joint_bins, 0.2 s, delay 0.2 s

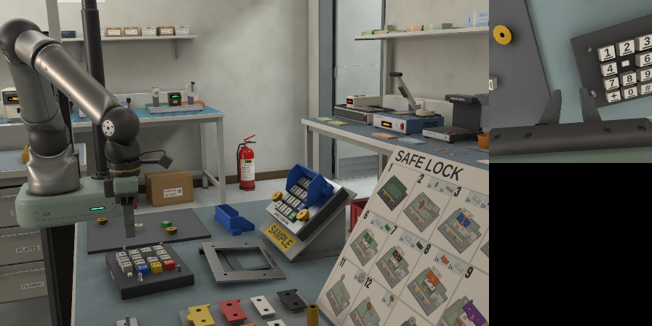R joints 8 41 39 95 -31 54 -44, 559 179 62, 1 0 -100, 100 -7 1, 27. Torso joints 500. Base. Camera 1634 119 428, -94 28 -21, 29 96 -3

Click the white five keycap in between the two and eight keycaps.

123 113 131 157 131 112 162 63 128 128 128 128
